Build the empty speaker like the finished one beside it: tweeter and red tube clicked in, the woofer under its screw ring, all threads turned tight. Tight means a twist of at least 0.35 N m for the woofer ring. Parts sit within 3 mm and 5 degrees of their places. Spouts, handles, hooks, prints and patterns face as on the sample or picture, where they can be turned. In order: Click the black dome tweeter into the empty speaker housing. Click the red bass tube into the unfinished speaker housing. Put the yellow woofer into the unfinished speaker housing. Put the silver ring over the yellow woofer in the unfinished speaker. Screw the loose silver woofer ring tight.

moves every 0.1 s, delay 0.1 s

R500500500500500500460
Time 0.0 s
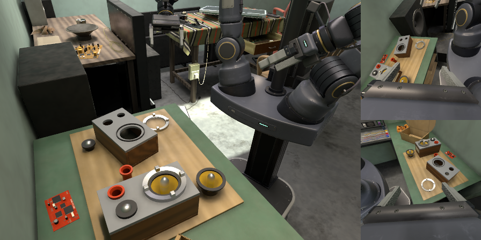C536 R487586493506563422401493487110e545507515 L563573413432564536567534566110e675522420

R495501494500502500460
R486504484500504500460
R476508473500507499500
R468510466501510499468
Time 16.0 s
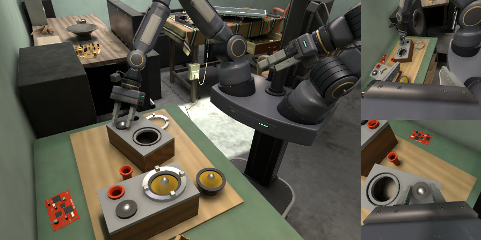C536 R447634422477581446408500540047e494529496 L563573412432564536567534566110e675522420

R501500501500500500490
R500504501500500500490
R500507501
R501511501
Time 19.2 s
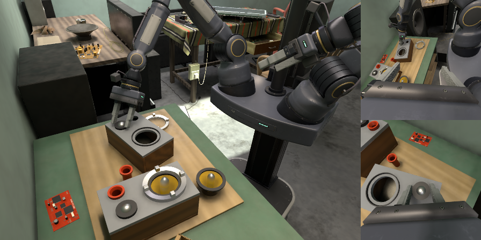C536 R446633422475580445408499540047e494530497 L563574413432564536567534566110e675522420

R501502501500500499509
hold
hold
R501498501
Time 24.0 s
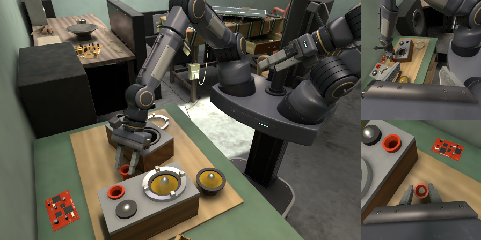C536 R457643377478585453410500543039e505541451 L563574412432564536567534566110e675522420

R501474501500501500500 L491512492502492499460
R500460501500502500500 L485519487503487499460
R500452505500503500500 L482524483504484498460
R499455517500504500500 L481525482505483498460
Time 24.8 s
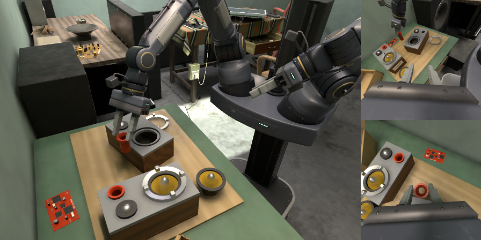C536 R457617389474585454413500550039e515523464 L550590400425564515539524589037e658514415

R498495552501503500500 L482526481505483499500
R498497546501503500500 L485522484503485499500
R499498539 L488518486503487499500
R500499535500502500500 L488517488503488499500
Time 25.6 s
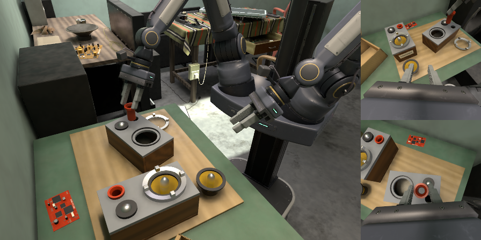C536 R456615425470585457418500557039e518514490 L537609387427567492500511599037e627509406

R500510521500502500500 L484522482503484499500e443503514
R500509512 L483525479504482499500e440508513
L484525480505482499500e443512515
L484526481505483499500e443516518
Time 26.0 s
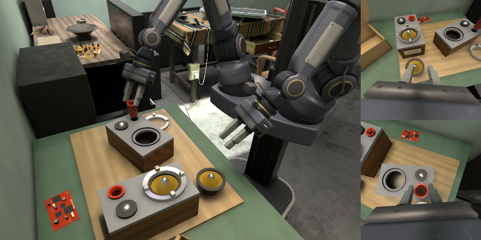C536 R455618434469585457419500559039e517514495 L530619380431570480478506597037e605510412

L484525482504483498500e446520520
L487520486503486499500e458519518
L491515490503489499500e470516513
L496508494502494500500e483510507
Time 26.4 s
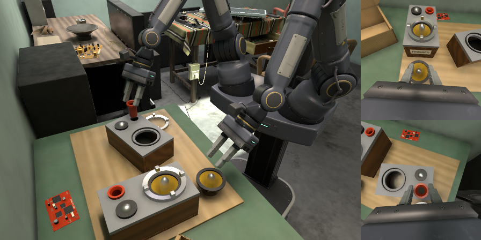C536 R455618434469585457419500559039e517514495 L522630373439573469455501589037e583518420

hold
L502500500500500500500
hold
hold
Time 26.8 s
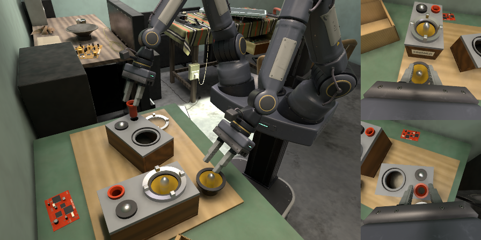C536 R455618434469585457419500559039e517514495 L521632371441574467450500587037e579521422

hold
R502499500
L502498501
R502499499
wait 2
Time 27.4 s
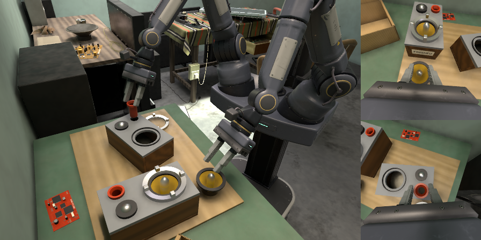C536 R456618434469585457419500559039e517514495 L521632371441574467450500587037e579520422

R501505500 L501508500
R502511500 L501517499e477516508
R502512501 L501519499e474519509
R501511501 L501517500e479516505
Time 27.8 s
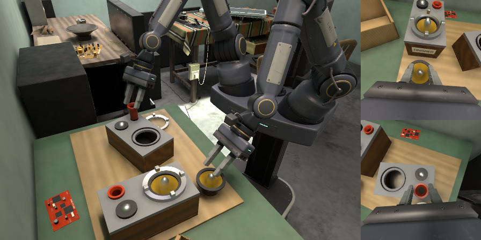C536 R456622434469585458419500559039e515515494 L521637371442574467450500587037e575523423

R501514501 L502514500e485513501
R501519500 L502513500e487512500
R502521500500501500500 L501512500e488512500
R502520500 L501511500e490510499
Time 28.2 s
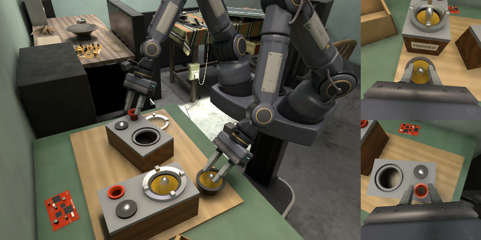C536 R456629434469585458419500559039e510517493 L522643371442574467450500587037e567529425

R502516500 L501506500e494506499
R501512501 Le498502500
R502511501
R502515501
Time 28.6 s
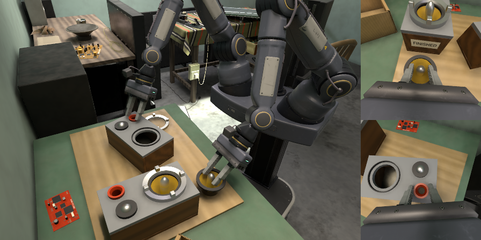C536 R456634434468584457420500559039e505520492 L522645371441574467450500587037e564532425

hold
hold
hold
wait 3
L499500500
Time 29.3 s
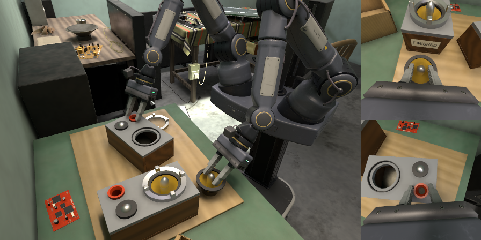C536 R456634434468584456420500559039e504521493 L522645371441574467450500587037e564532425

L498500500
hold
hold
hold
R502506500
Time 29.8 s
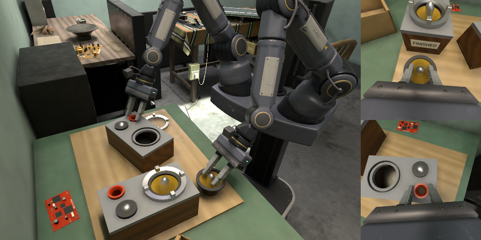C536 R456634434468584456420500559039e504521493 L521645371441574467450500587037e564533425

R502499500
R502496500
R502495500
hold
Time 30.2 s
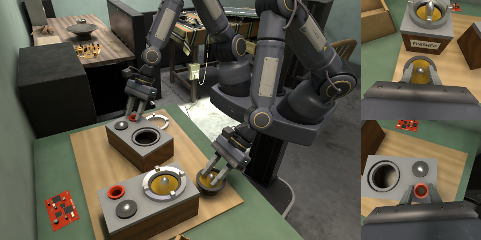C536 R456634434469585458420500559039e506520492 L521646371442574467450500587037e564533425

hold
hold
hold
R501500501
R501502501500500500510 L501500500500500500463
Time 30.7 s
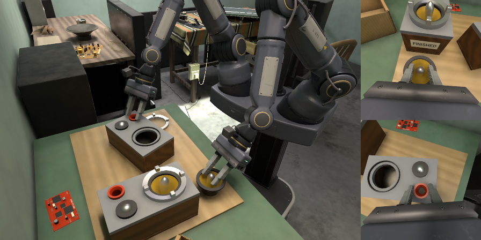C536 R456633434469585458420500559039e506520491 L521645371442574467450500587037e564532425

R501502500500500500509
hold
hold
hold
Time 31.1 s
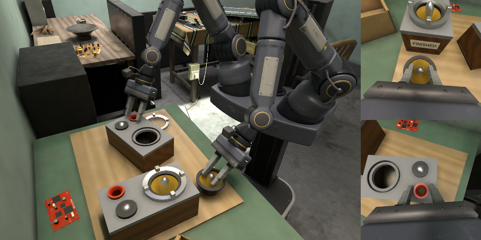C536 R456634434469585458419500559049e506520492 L521645371442574467450500587037e564532425

L501499500
R502498501 L501497500
R502490501501498500500 L501488500499501500500
R502482501503495500505 L501475501499502501500
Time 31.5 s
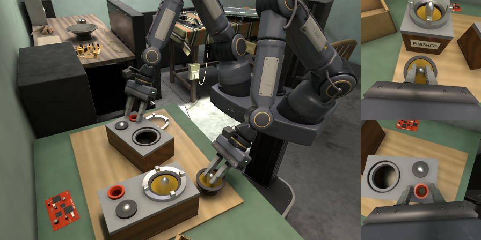C536 R456634434469585458419500559048e506520492 L521645371442574467450500587023e565532425

R504481503505491499500 L501461502500505501500
R507486505508488499500 L499453503501508500500
R510495509509487499500 L490454509500510500500
R512502513510486498500 L479459515500511501500
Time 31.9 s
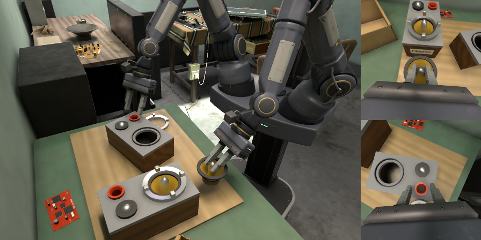C536 R457627435475589461413497549048e512517491 L521631372440575471457500590023e580520420

R513507517510486498500 L469469522500511501500
R515509517510485498500 L463478525499510501500
R516510518509485498500 L460487528500509501500
R516511519509485498500 L459491530500509501500
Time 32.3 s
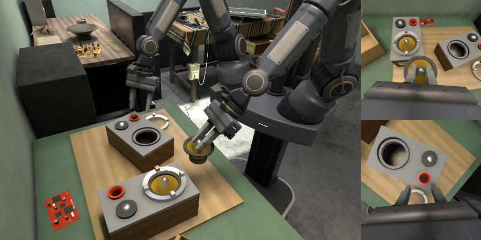C536 R463630441485594471404494528053e513516491 L509618380436574481471501596023e594515409

R515511518510486498500e496502499 L460494529500509501500
R515512518510486498500e496503497 L459495530500509501500
R515512517509486498500 L460496529501509501500e479518486
R514512516509486498500 L461496530501509501500e476520488
